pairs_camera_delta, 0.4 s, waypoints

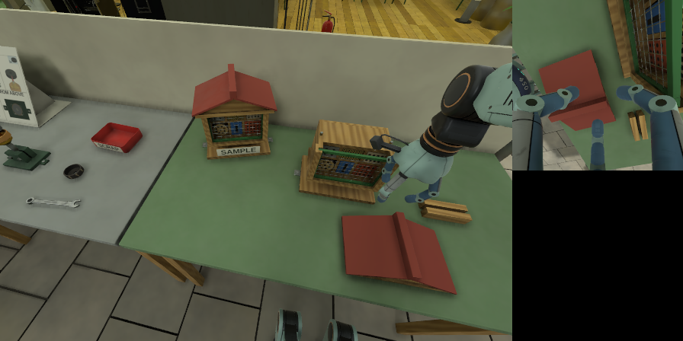R 326 48 500, -2 62 78, 86 -39 33, 58, tips 0 -37 147, 32 19 147, -32 19 146. Base. Camera 600, 0 -62 -79

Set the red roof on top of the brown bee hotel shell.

position x=+41 y=+89 z=-9 rotation rx=+0.3 ry=+21.5 rz=+25.3 grip=-1 thumb thumb_x=+0 thumb_y=-1 thumb_z=+0 index index_x=-1 index_y=-1 index_z=+0 middle middle_x=+0 middle_y=+0 middle_z=+0
